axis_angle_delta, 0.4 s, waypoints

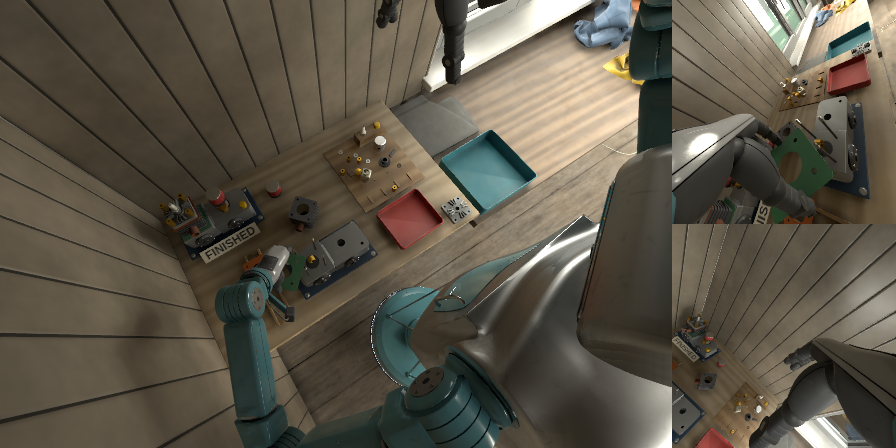R 408 31 717, 0 0 -100, 100 0 0, 96, tips 15 -12 123, 21 106 124, 4 106 125. L 421 321 226, 1 0 -100, -66 75 -1, 58, tips 16 3 125, 15 -94 126, 6 -45 63. Base. Camera 197 298 993, 30 -19 -94, -59 -80 -3

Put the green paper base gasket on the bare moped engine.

right position: -0.1 0.0 0.0; rotation: 0.53 -0.18 0.83 0.1
left position: 0.6 -5.8 1.7; rotation: -0.02 -0.01 1.00 32.7; gripper: 4.3; thumb: -0.1 -1.3 0.1; index: 0.0 1.1 0.2; middle: 0.0 0.1 0.0
base: 0.0 0.0 0.0
